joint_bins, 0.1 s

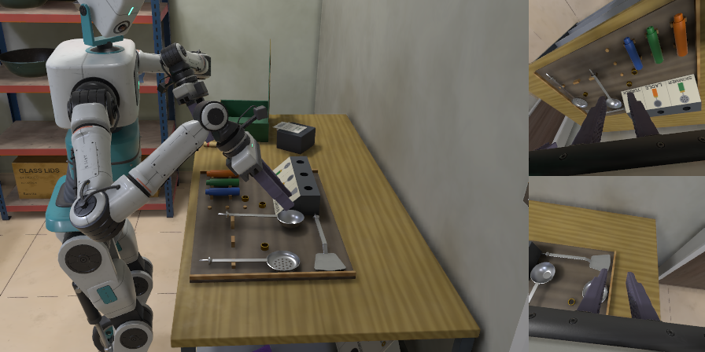R joints 3 65 23 123 -120 89 27, 473 -459 235, 63 -8 -77, -13 -99 0, 36. L joints 79 21 -69 134 -116 95 82, 349 -36 222, 37 -39 -84, 45 87 -20, 39. Torso joints 385. Base. Camera 219 -1427 794, 18 87 -45, 98 -19 2

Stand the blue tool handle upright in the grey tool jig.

131 128 112 130 124 127 136 71 135 115 109 123 124 131 152 78 127 128 128 128
